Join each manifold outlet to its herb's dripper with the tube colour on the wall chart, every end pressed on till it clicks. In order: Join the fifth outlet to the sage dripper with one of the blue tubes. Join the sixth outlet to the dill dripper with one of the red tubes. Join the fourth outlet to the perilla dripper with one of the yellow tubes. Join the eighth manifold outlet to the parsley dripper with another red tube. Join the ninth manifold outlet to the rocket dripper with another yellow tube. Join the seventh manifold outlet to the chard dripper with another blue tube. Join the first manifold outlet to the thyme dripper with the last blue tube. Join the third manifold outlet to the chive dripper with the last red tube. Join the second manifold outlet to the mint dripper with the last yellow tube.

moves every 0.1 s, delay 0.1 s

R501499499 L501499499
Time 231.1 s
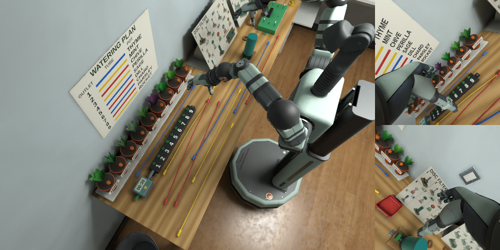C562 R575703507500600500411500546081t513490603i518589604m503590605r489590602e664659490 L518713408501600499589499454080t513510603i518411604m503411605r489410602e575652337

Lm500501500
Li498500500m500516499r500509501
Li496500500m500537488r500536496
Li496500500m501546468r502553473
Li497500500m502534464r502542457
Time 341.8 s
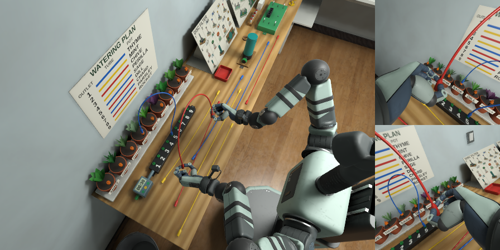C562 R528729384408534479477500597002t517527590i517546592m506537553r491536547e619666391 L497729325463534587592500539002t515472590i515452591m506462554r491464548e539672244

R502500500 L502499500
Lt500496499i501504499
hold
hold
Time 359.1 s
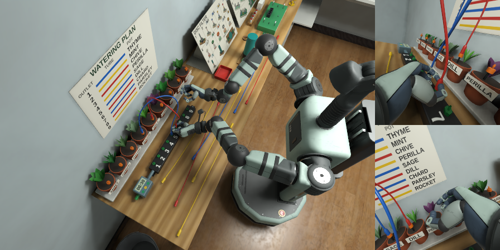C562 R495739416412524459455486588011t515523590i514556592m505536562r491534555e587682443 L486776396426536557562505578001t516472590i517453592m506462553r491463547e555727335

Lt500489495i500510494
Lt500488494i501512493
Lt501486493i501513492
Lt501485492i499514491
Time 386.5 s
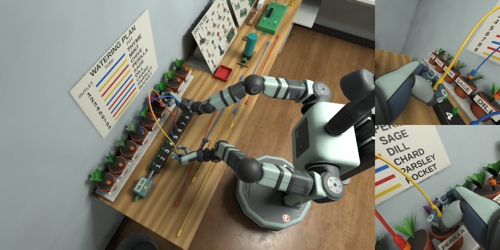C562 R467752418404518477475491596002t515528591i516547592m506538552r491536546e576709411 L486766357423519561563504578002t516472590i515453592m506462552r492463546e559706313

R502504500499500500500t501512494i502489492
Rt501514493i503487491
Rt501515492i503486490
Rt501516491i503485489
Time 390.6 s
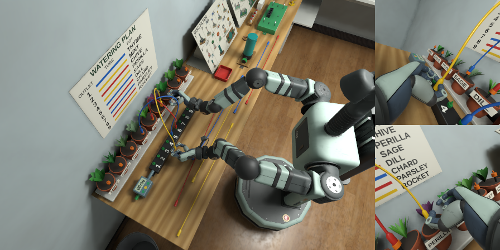C562 R479750421404513477476486596011t516522591i514555592m506537556r491535549e579700415 L485769362423516562563502578002t515472591i515453592m506462552r492463546e559711317

R529475504i500500499m500500504r500499504 L500503505
R522480503r500499504 L500502503
R515486501 L500501502
R508493500 L500501501
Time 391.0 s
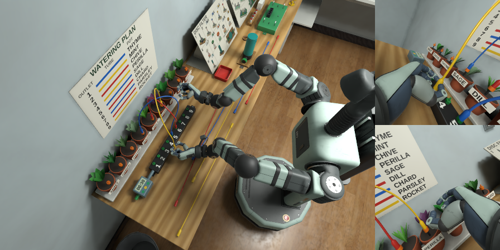C562 R490740424404513477475486596011t515523590i514556591m506536562r491534554e585687420 L484771365423515562563501578002t515472591i515453592m506462552r492463546e559713319

R504497500
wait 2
R501499499
hold
R501499498
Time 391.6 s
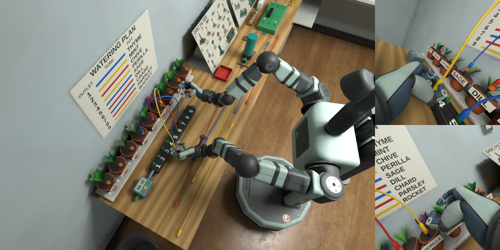C562 R492739424404513477476486596011t515523590i514556591m506536562r491534555e586685421 L484771365423515562563501578002t515472591i515453592m506462552r492463546e559714319

hold
R501499498
hold
hold
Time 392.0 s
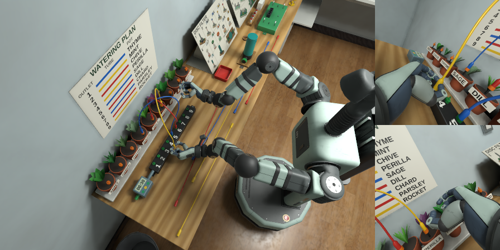C562 R492739423404513477476486596011t515523590i514556591m506536562r491534555e586685421 L484771365423515562563501578002t515472591i515453592m506462552r492463546e559713319

hold
L498500503500499499500
L495500507499499498500
L491501513498500497500
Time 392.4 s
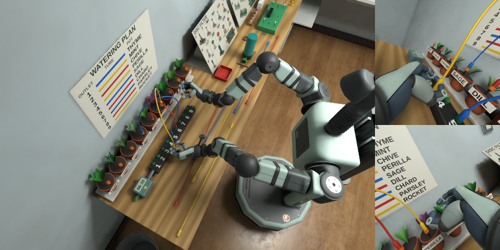C562 R492738423404513477476486596011t515523590i514556591m506536562r491534555e586685421 L483771366423516561562500578002t515472591i515453592m506462552r492463546e559714320

L487502516497500496500
L485502517496500496500
L486502517496500496500
L489502514
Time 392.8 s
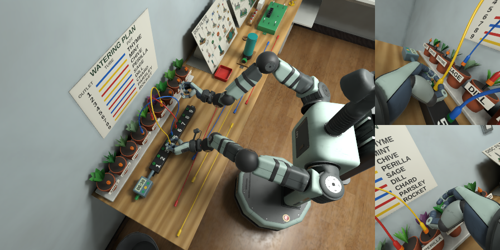C562 R492739423404513477476486596011t515523590i514556591m506536562r491534555e586686421 L477773373424523560562501578002t515472591i515453592m506462552r492463546e561716325

L493501510498500498500t501493497
L497500505
hold
hold
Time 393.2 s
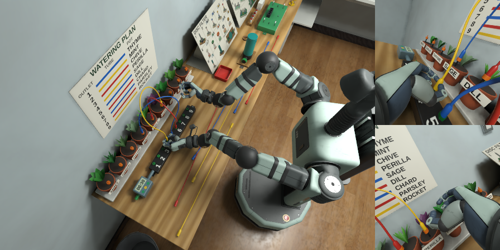C562 R492739423404513477476486596011t515523590i514556591m506536562r491534555e586685421 L474774377424527560562501578002t515472591i515453592m506462552r492463546e562719330

hold
L501498498
hold
hold
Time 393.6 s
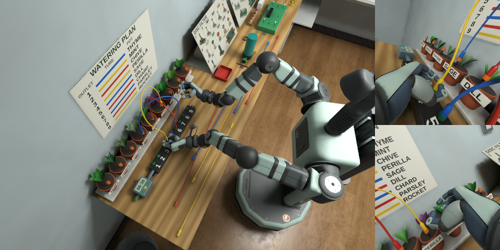C562 R492739423404513477476486596011t515523590i514556591m506536562r491534555e586685421 L474774376424527560562501578002t515472591i515453592m506462552r492463546e562719330

hold
hold
L501502499
L501504499
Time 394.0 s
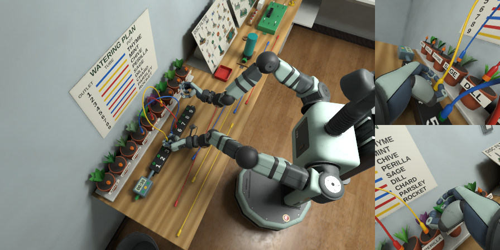C562 R492739423404513477476486596011t515523590i514556591m506536562r491534555e586685421 L474774376424527560562501578002t515472591i515453592m506462552r492463546e562719330

L502505499
L502504499
L502504498
L502504498499500501500
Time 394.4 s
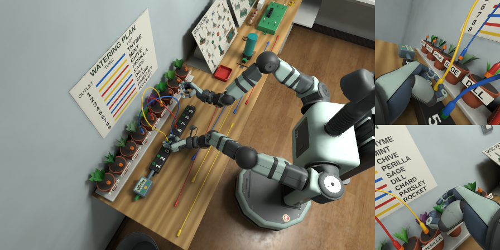C562 R492739423404513477476486596011t515523590i514556591m506536562r491534555e586685421 L474776376424527560562501578002t515472591i516453592m506462552r492463546e562721330

L503505498498500501500
L503505498498500501500t500492496
Lt500490496i502510494
Lt499489495i502511493
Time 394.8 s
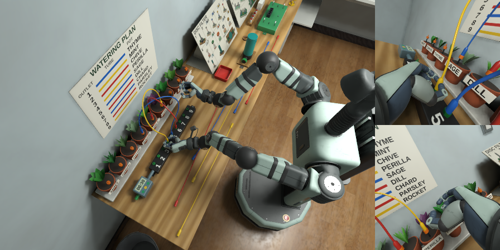C562 R492738423404513477476486596011t515523590i514556591m506536562r491534555e586685421 L475777376424526559562504578002t517472590i516453592m506462552r492463546e562722330

Lt499487494i502513492
L502502499t499486493i502514491
Lt500484492i502515489
hold
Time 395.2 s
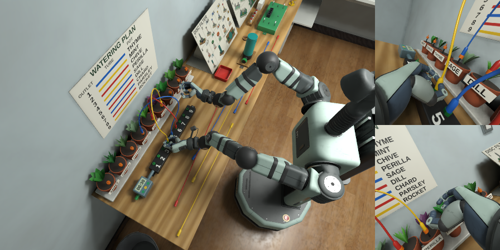C562 R492739424404513477476486596011t515523590i514556591m506536562r491534555e586686421 L475777376424526559562504578001t516472590i516453592m506462552r492463546e562722330

hold
L502503499496500501500t500485492
L502505500492500502500t501480488i504519485m500500501
L503508500492500502500t501479487i504520484
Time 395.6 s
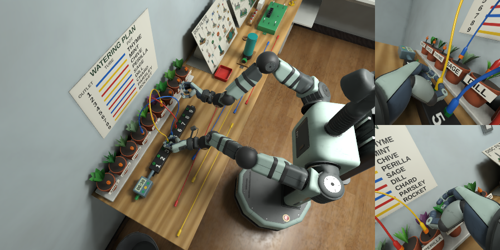C562 R492738423404513477476486596011t515523590i514556591m506536562r491534555e586686421 L475777376423527558562508578001t517471590i516453592m506462552r492463546e562723331

L503510500493500502500
R500500499 L503512499i505520483
L502514499
L503515499
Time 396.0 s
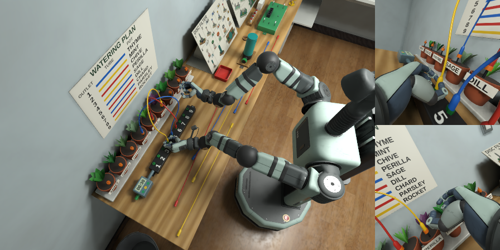C562 R493738424403513477476486596011t515523590i514556591m506536562r491534555e586686421 L475778376422529556561516578000t519470590i516453591m506462553r492463546e564725333

L503513499
L503513499t500480487i505520485
hold
hold
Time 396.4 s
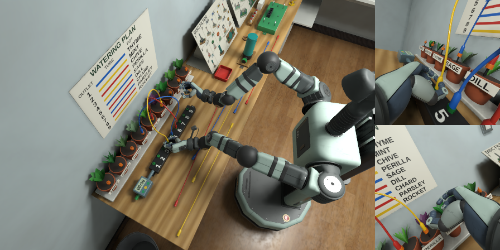C562 R493738424403513477476486596011t515523590i514556591m506536562r491534555e586686421 L475779376422529555561516577000t519470590i516453591m506462553r491463546e564727333

hold
hold
hold
L503509499
L502505499
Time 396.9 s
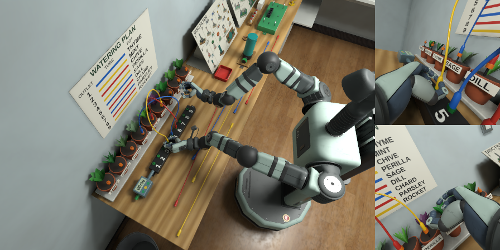C562 R493738424403513477476486596011t515523590i514556591m506536562r491534555e586686421 L475779376422529555561517577000t519470590i516453591m506462553r491463546e564727334

L502502499
L501499499
L501497499
L501496498
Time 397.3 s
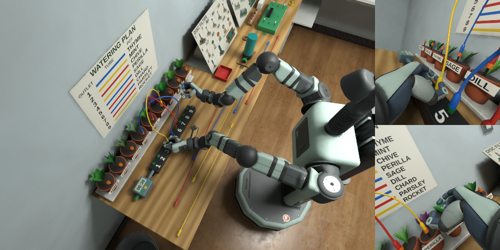C562 R492739423404513477476486596011t515523590i514556591m506536562r491534555e586686421 L475779376423531556562515577000t519470590i515453591m506462553r492463546e564725333

L501496498t499481488i504519486
Lt499485491i504515490m500500499
Lt500483490i504517488
Lt500481488i504519486
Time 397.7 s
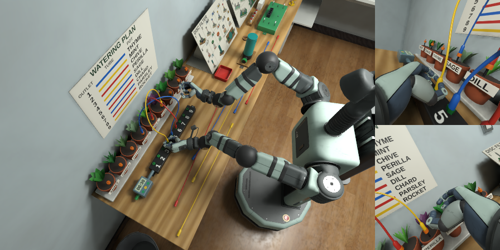C562 R492739424404513477476486596011t515523590i514556591m506536562r491534555e586686421 L475778376423530556562515577001t517471590i515453592m506462553r492463546e563724333

R502499499501500499500 Lt500484491i503515490
R503499499502500498500 Lt500494497i501506497
R504498499503499498500 L501498499t500501500i499500500
R506497499505497496500 L501499499i500499500
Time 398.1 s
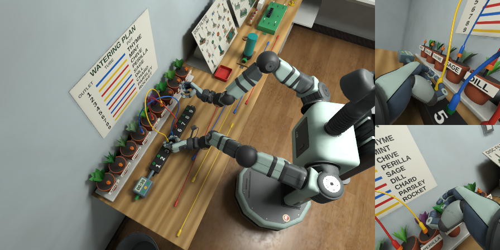C562 R493739424404515477475485596011t515523590i514556591m506536562r491534555e587685421 L475778376423530556562515577002t517472590i515453592m506462552r492463546e563724333

R507497499507496494500 L503499498t501500500
R509497499509495492500 L508498494t501500499i500499499
R510497499510494491500 L513497490t501502499i500497499
R511496499510494490500 L520496484t499506499i499492499m500501503r500501503e496485490
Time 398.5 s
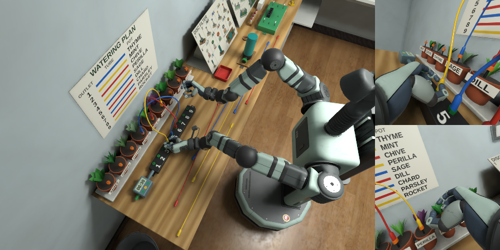C562 R495738424407527474468478592011t515523590i514556591m506536562r491534555e590680419 L476778375423530556562515577004t518473590i515451592m506462552r492463546e563723332

R512495499511493490500 L525493480t498504500i499493500m500501505r500501504
R512495500512493490500 L530489476t497502501i499496500m499500506r500501504
R511496500512493490500e512485488 L533485474500501499500m499500505r500501505
R510496499511493490500 L531485474497502498500m500500505r500501504
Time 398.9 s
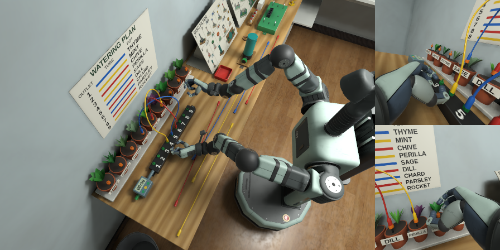C562 R500737424415544471455469584011t515523590i514556591m506536562r491534555e596672415 L487774366423530556562515577011t515477590i514444591m505463558r492465551e561715325

R511496498511494490500 L524487477493503496500m500501504r500501504
R511496499511494490500 L516491482489504494500
R511496500511493489500 L510493485485506492500m500500501
R510496500511493489500 L507495487484506491500
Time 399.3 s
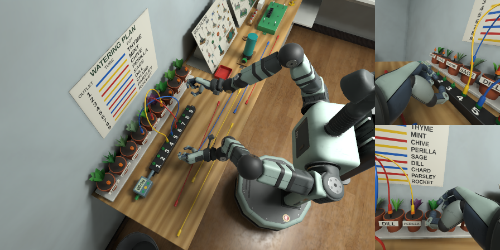C562 R504736423425560472443464574011t515523590i514556591m506536562r491534555e601666411 L496770357428542556567520572011t515477591i514444591m505464562r492466555e560705316

R511496499511493490500 L507494486484506491500
R511496499511494490500 L507495487484506492500
R510496499511494490500 L507495487484507492500
R510496499512493490500 L507495487485507491500
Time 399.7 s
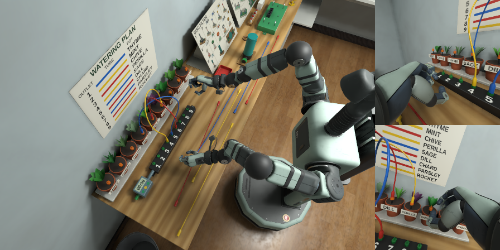C562 R509735423438575477431462562011t515523590i514556591m506536562r491534555e606662409 L498769352439562549576526560011t515477591i514444591m505463562r492466555e564692312

R510496499512493490500 L507494487485507491500
R511496499511493490500 L507494488484507491500
R511497498511494490500 L506494488484506491500
R510497498511494490500 L506495487484506491500
